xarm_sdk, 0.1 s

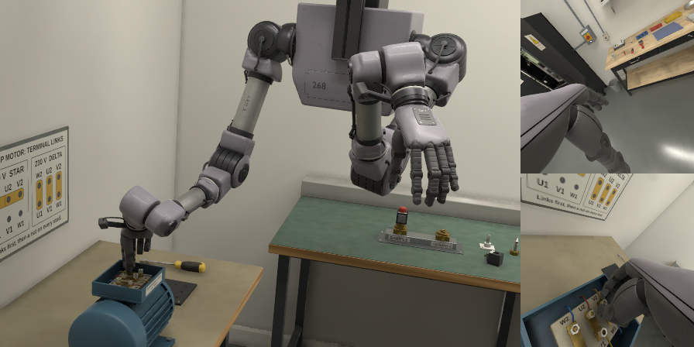R 358 -431 216, 0 0 -100, -80 -60 0, 12, tips 15 33 124, 22 61 125, 5 60 125, -11 40 63, -27 38 58. L 565 263 599, 0 0 -100, -80 -61 0, 96, tips 15 12 123, 26 -105 124, 5 -106 125, -16 -106 122, -40 -102 103. Base. Camera 1638 436 883, -89 -37 -26, -40 91 7
right.set_servo_cartesian([358.4, -431.5, 216.5, -179.9, 0.0, -52.9])
right.set_gripper_position(109)
right.move_thumb(15.1, 33.3, 123.9)
right.move_index(21.7, 60.8, 124.8)
right.move_middle(5.0, 60.5, 125.3)
right.move_ring(-11.4, 40.3, 63.0)
right.move_little(-27.1, 37.7, 57.9)
left.set_servo_cartesian([564.5, 262.9, 599.3, -179.9, -0.1, -52.8])
left.set_gripper_position(850)
left.move_thumb(15.0, 12.0, 123.1)
left.move_index(25.9, -105.4, 124.4)
left.move_middle(5.0, -106.2, 125.3)
left.move_ring(-16.1, -106.3, 121.7)
left.move_little(-39.7, -102.0, 103.2)
base.move(0.0, 0.0, 0.0)

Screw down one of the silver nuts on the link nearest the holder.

right.set_servo_cartesian([358.4, -430.8, 221.1, -179.9, 0.0, -49.3])
right.set_gripper_position(118)
right.move_thumb(15.1, 32.9, 123.9)
right.move_index(21.6, 60.9, 124.8)
right.move_ring(-11.5, 40.1, 65.1)
right.move_little(-27.1, 37.7, 59.2)
left.set_servo_cartesian([564.4, 262.8, 599.0, -180.0, -0.1, -52.7])
base.move(-0.1, 0.0, 0.0)
